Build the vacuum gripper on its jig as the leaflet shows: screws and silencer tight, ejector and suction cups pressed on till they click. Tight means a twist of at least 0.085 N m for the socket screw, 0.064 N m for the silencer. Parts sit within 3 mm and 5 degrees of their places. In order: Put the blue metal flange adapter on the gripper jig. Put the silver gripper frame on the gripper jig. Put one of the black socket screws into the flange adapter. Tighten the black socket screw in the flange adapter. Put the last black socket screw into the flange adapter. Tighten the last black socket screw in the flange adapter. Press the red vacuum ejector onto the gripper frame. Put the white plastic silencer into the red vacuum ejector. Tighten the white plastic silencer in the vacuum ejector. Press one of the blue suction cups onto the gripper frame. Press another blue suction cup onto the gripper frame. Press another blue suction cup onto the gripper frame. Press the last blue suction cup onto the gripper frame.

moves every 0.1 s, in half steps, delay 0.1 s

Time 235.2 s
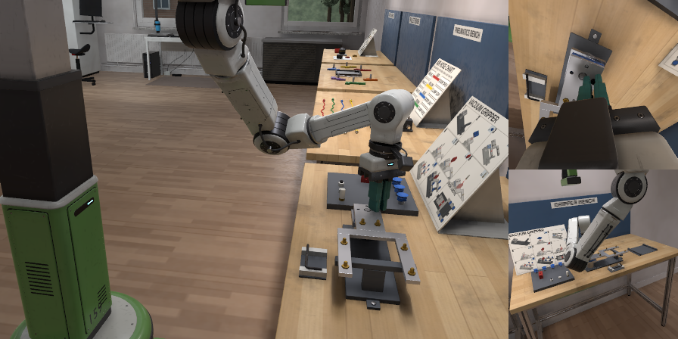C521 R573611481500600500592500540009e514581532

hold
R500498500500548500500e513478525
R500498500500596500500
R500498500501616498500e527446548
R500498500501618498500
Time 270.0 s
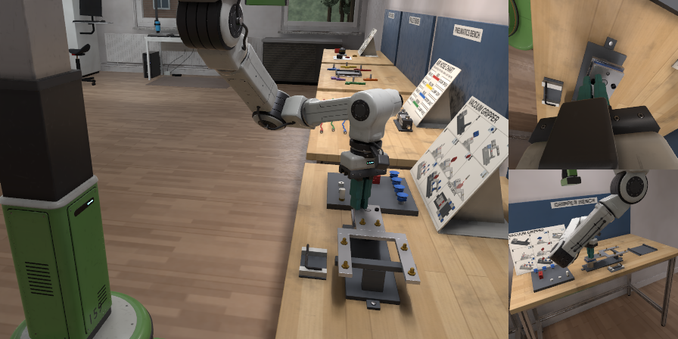C521 R563611482500600500594500534009e514569547

R500502500500592500500e525452530
R500502500500614500500
R500502500500618500500e533436529
R501502498500618500500
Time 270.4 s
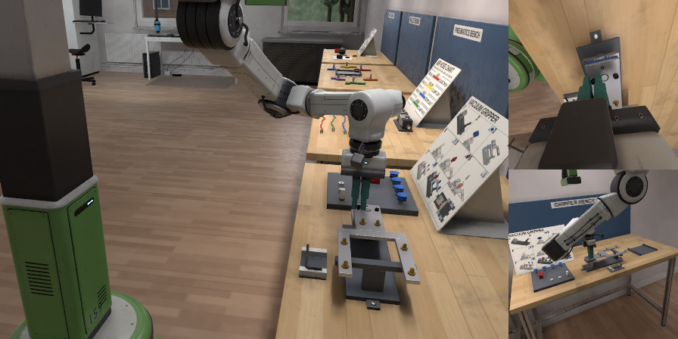C521 R563611482500600500595500469009e518561552

R501502498500618500500
R501502498500620500500e535440515
R501502498500620500500
R501502498501618498500
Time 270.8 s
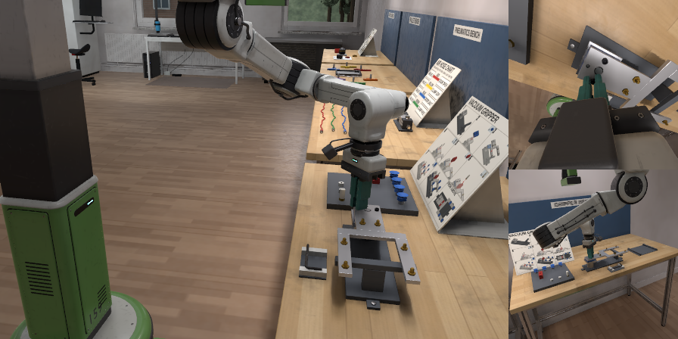C521 R563611482500600500536500407009e525548556

R501502498501618498500e529448504
R501502498500618500500
R500502497500618500500e528450498
R500502497498618499500
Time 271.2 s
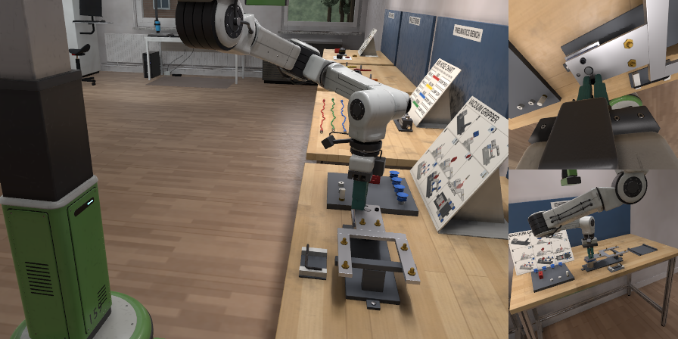C521 R563611482500600500452500412009e531537557

R500502497498618499500e527450494
R500502497500618500500
R500502497500618500500
R500502497500614500500e507490498
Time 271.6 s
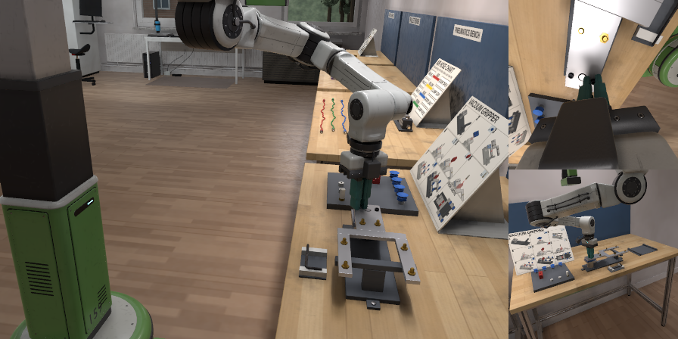C521 R563611482500600500402500481009e536526556

R498502499500610500500
R498502499498608499500e497504500
R498502499500608500500e499502502
R498502499500608500500e498506499
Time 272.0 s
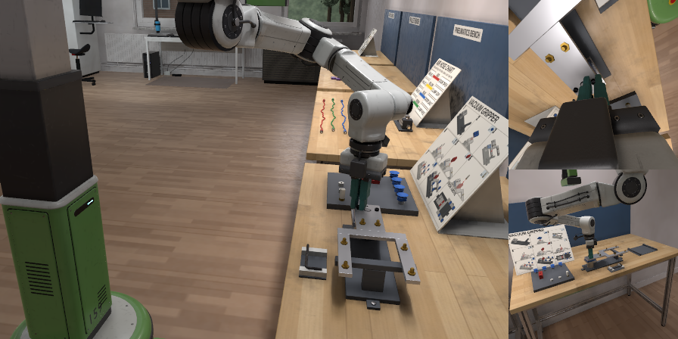C521 R563611482500600500413500550009e538523556

R498502499500606500500e500500500
R498502499500606500500e500500500
R498502499500608500500e497508500
R498502499499608502500
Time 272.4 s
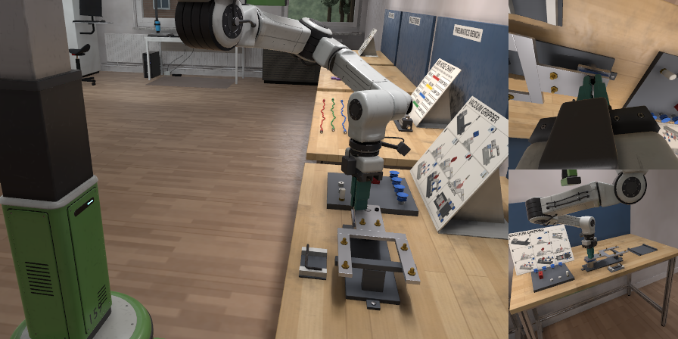C521 R563611482501600500485500599009e538523556

R498502499499606502500e497502503
R500502500500600500500
R500502500500564500500
hold
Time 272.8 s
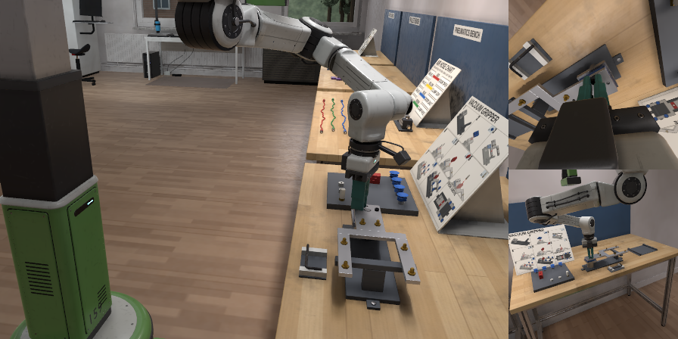C521 R563611482500600500550500586009e538523556

hold
hold
R500502500500500500514
R500502500500500500507
hold
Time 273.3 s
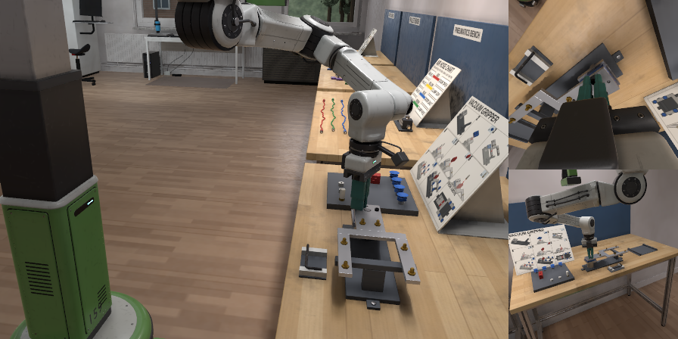C521 R563611482500600500560500580009e538522555

hold
hold
hold
R498500499500472500500
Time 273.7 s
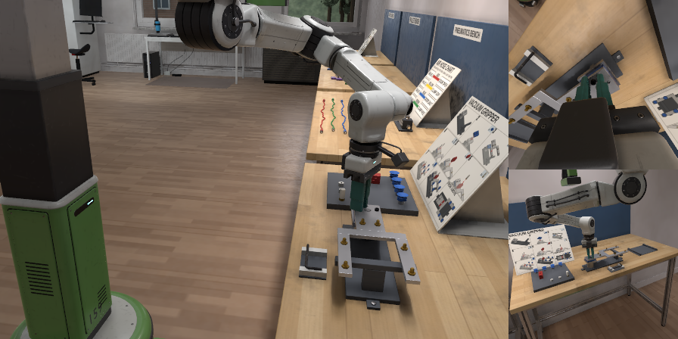C521 R563611482500600500560500580016e538522555

R498498499500426500500
R500498500500394500500
R500498500500384500500
R500498500500382500500
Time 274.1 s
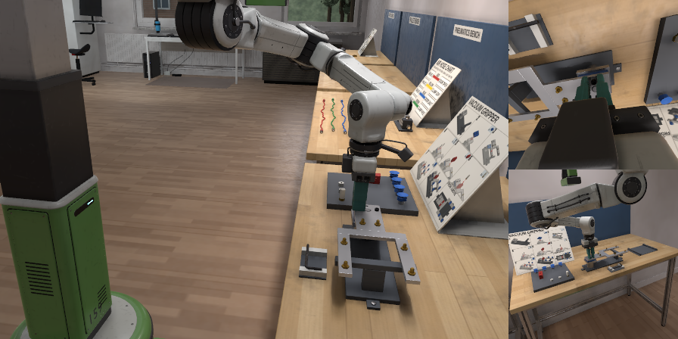C521 R563611482500600500517500598016e536527556

R500500500500382500500
R500500500500382500500
R500500500502382501500
R498500499502382501500
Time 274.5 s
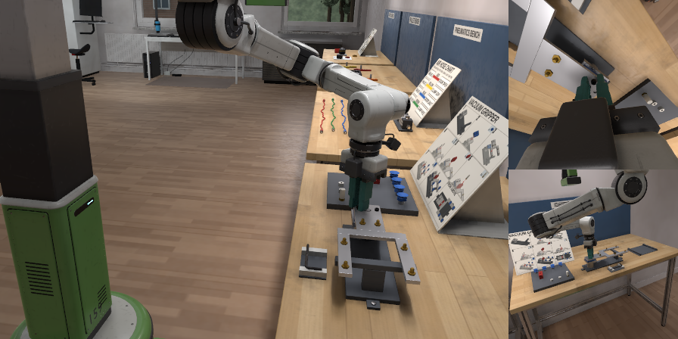C521 R563611482500600499427500569016e530537557

R500500500500382500500
R500498500500384500500
R500500500500384500500
R498500499500382500500
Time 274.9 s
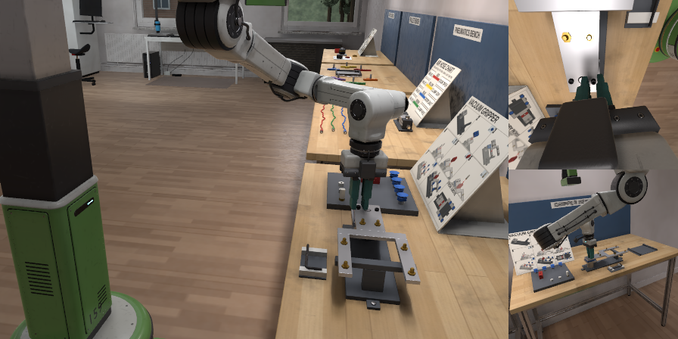C521 R563611482500600499401500488016e524549556

R500500500502382501500
R500500500502382501500
R500500500500382500500
R500500500500382500500
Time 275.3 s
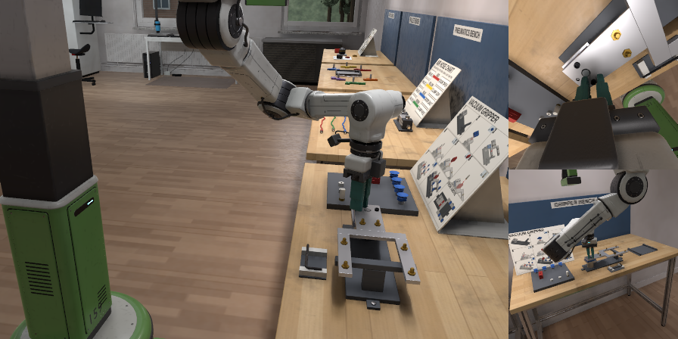C521 R563611482500600500446500416016e518562551

R500500500502384501500
R498500499502384501500
R498500499501382498500e470554452
R500500500501382498500e476542460
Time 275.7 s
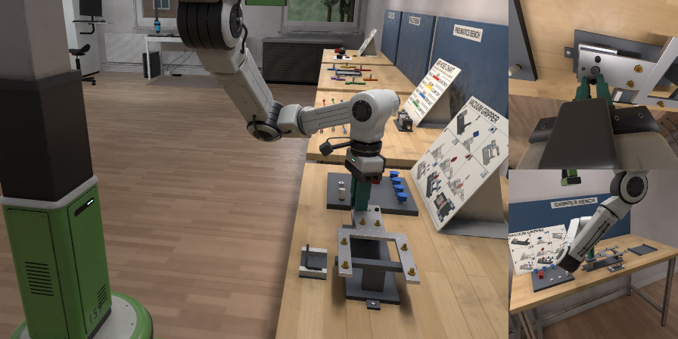C521 R563611482500600500530500405016e510576542

R500500500500384500500e489522477
R500500500500384500500e498506493
R500498500500382500500e500500500
R500498500500382500500e502498501
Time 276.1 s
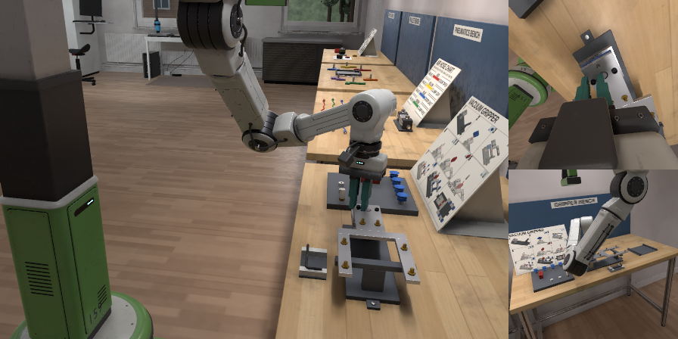C521 R563611482500600500592500462016e507581537

R500500500500382500500e502498501
R500500500500408500484e500500500
R500500500500456500500
R500500500500488500500
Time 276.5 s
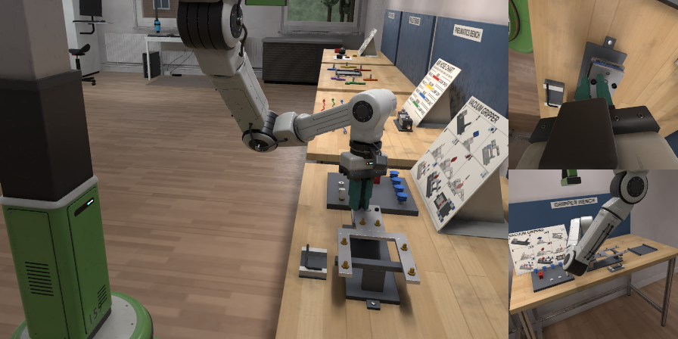C521 R563611482500600500594500534016e507581537

hold
hold
hold
hold
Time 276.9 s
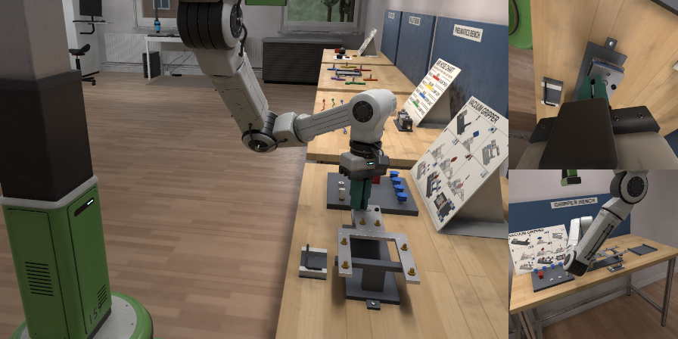C521 R563611482500600500594500535008e507582536

hold
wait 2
R500498500500550500500e515474529
R500498500500598500500
R500498500500616500500e533438553
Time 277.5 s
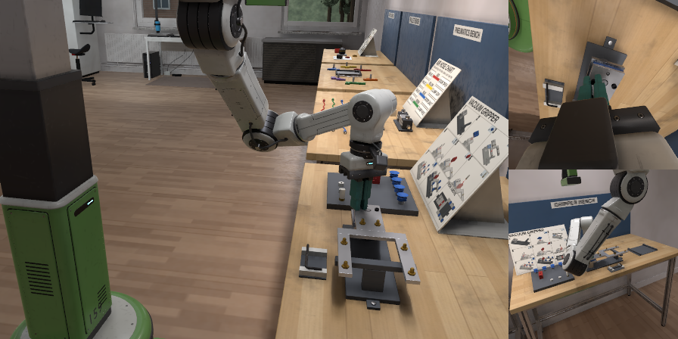C521 R563611482500600500598500522008e508580539

R500500500500618500500
R500500500500618500500e536436544
R500500500501618498500
R500500500501618498500
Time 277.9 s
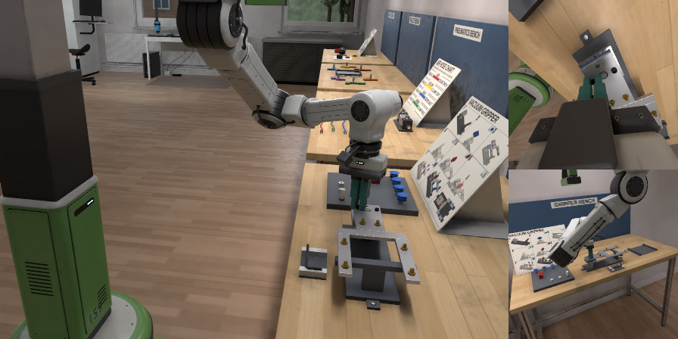C521 R563611482500600500580500440008e515566549

R500500500500618500500e533436526
R500500500500618500500
R500500500500618500500
R500500500500618500500
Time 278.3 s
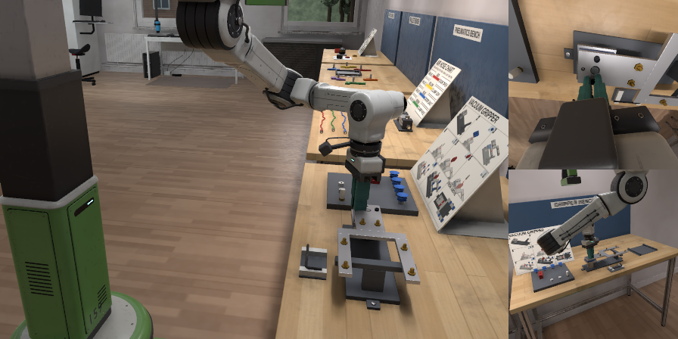C521 R563611482500600500505500400008e522553555

R500500500501618498500e533440511
R500500500501618498500
R500500500500618500500
R500500497500618500500
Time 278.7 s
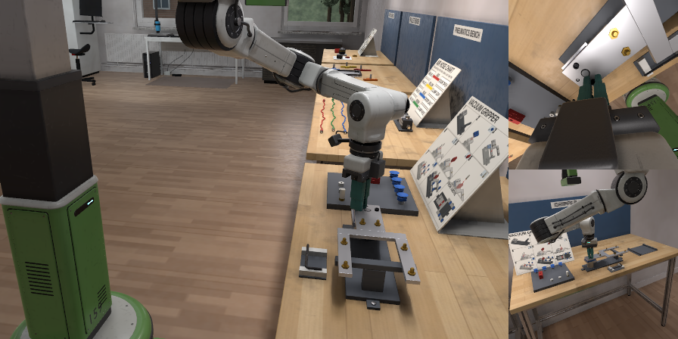C521 R563611482500600500426500433008e529541557

R500500497500616500500
R498500499500616500500e527448497
R500500500500618500500
R500500500500618500500
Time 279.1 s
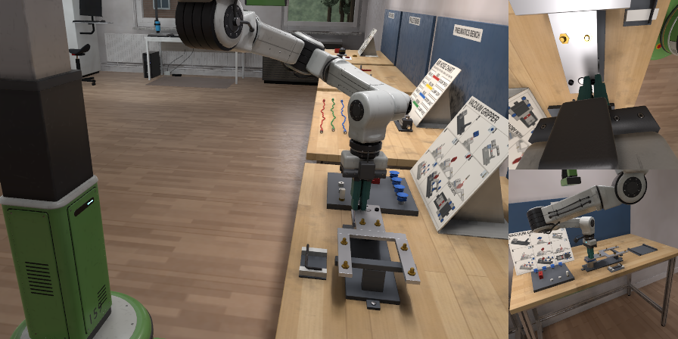C521 R563611482500600500401500513008e534531557

R498500499500618500500
R500500497500614500500e507490498
R498500499500608500500
R498500499498606499500e493506505
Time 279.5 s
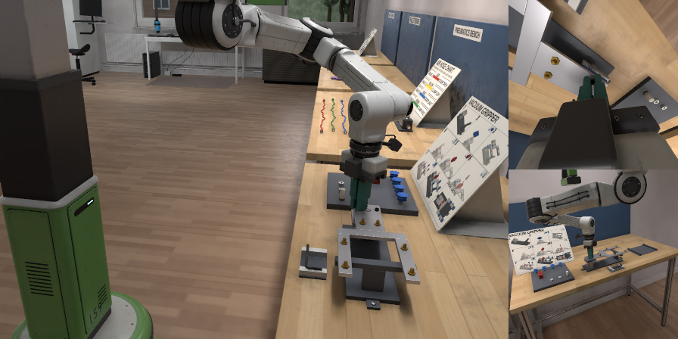C521 R563611482500600500446500584008e538524555

R498500499500608500500e499500502
R498500499500608500500e496508502
R498500499499606502500e499500502
R498500499499586502515
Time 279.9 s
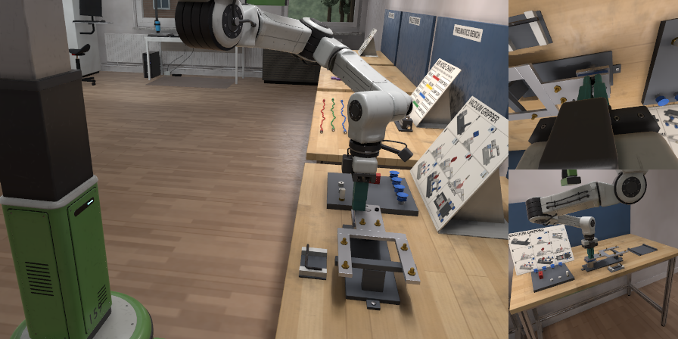C521 R563611482501600500523499597008e538524556

R498500499500546500508
hold
hold
hold
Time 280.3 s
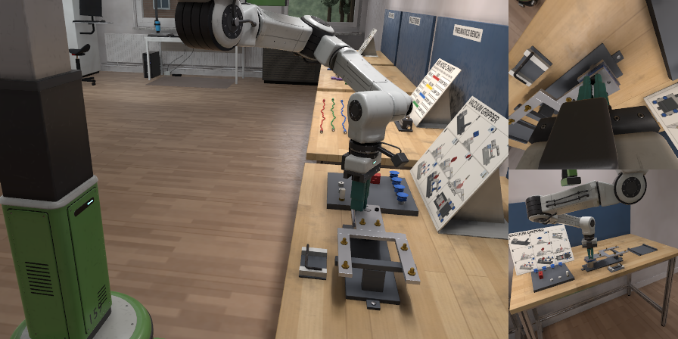C521 R563611482500600500560500580012e539522555

hold
R502498501500478500500
R500498500500432500500
R500498500500396500500
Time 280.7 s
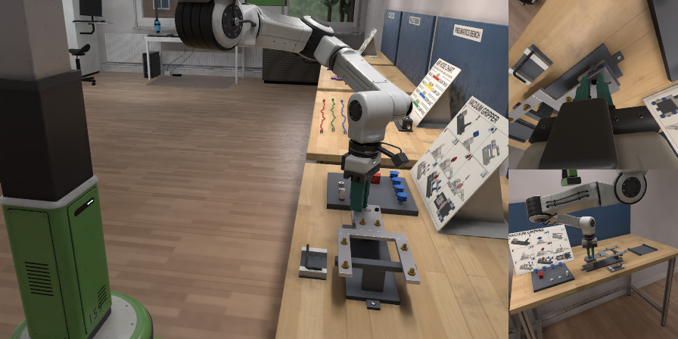C521 R563611482500600500554500584016e538522555

R500500500500384500500
R500500500500382500500
R500500500500382500500
R500498500500382500500
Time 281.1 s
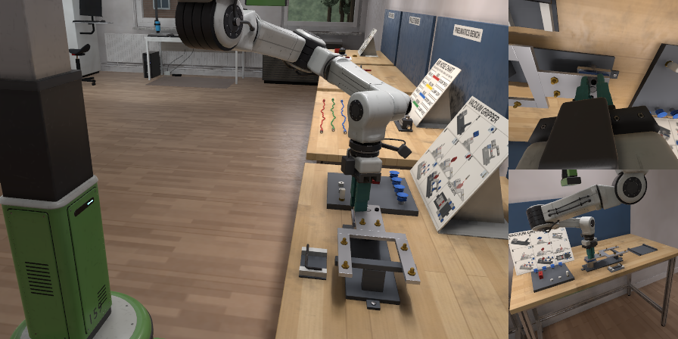C521 R563611482500600500476500597016e534532557

R500500500500382500500
R500500500500382500500
R500500500500384500500
R498500499502384501500
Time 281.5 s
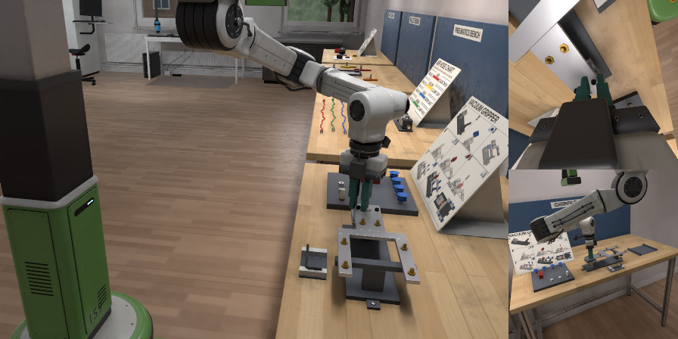C521 R563611482500600500410500543016e528543557

R498500499502382501500
R500500500500382500500
R500500500500382500500e470552482
R500500500500382500500
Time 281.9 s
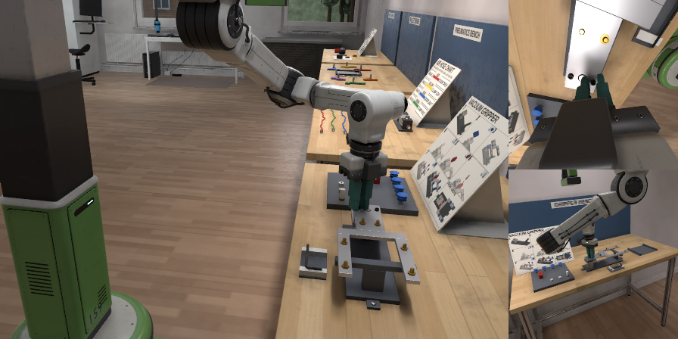C521 R563611482500600500409500458016e521555554

R500500500500382500500
R500500500500384500500
R500500500502384501500
R500500500502382501500
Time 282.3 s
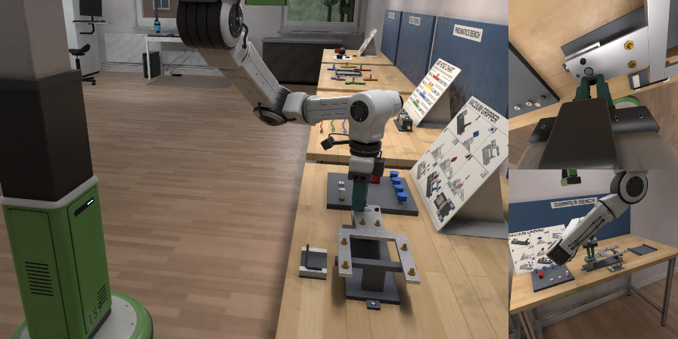C521 R563611482500600499474499404016e514568548

R498498499500382500500
R498498499500382500500e473550455
R500500500500384500500e487526473
R502500501502384501500e497508492
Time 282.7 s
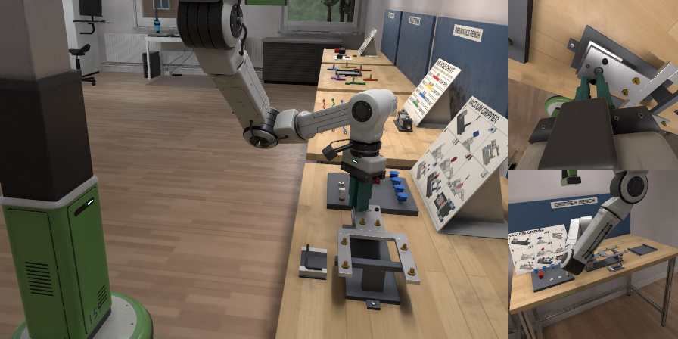C521 R563611482500600499558499418016e507580538

R499500502502382501500e501500498
R500500500500382500500e500500500
R500500500501382498500e500500500
R500500500500404500484e502498501
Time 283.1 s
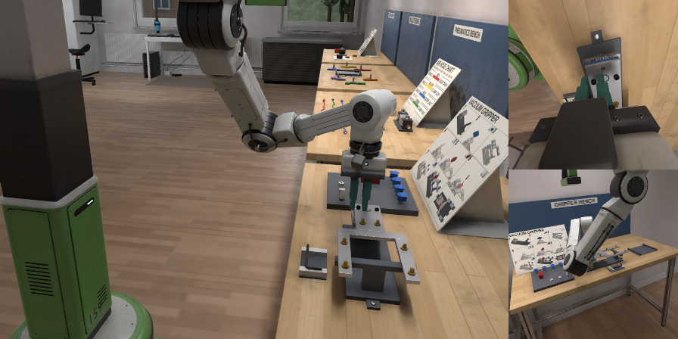C521 R563611482500600500600500492016e507581537

R498500499500450500500
R500498500
hold
hold
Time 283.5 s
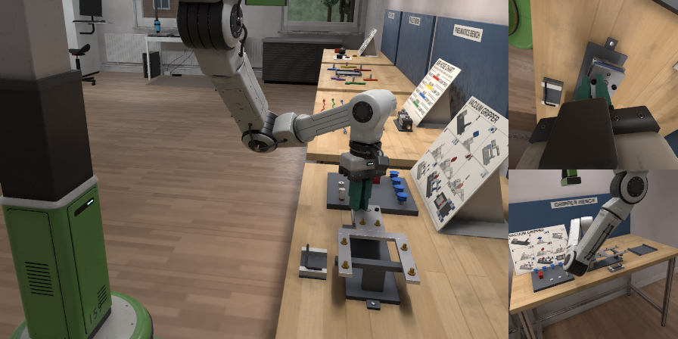C521 R563611482500600500594500535010e507582536

hold
hold
hold
R500500500500548500500
R500500500500598500500e527450548
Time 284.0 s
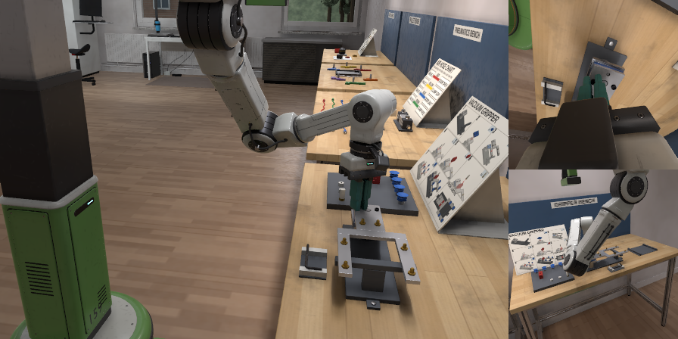C521 R563611482500600500595500531009e507582536

R500500500500616500500
R500500500500618500500e536436550
R500500500500620500500
R500500500500618500500
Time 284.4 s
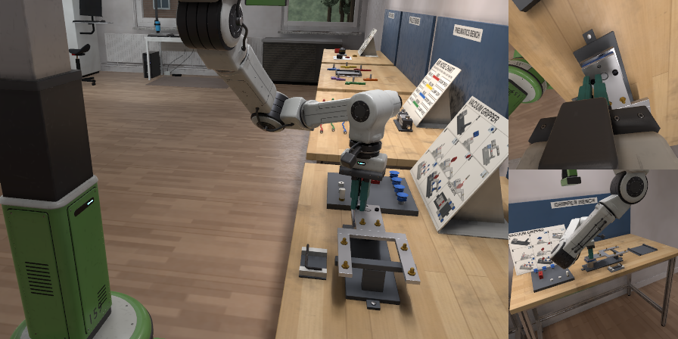C521 R563611482500600500586500449009e513570547

R500500500501618498500e536434532
R500500500501618498500
R500500500500618500500
R500500500500618500500
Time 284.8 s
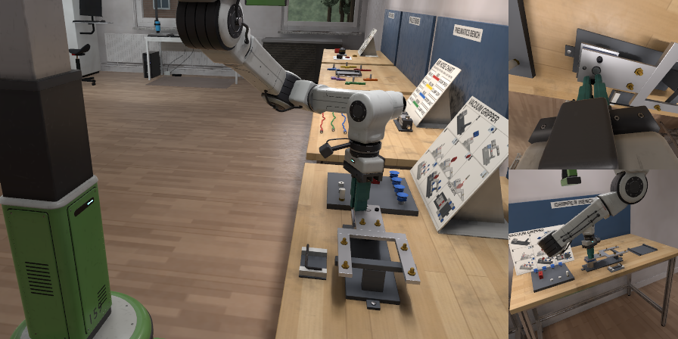C521 R563611482500600500515500401009e520557554

R501500498500618500500e533440513
R501500498501616498500
R501500498501616498500
R501500498500618500500
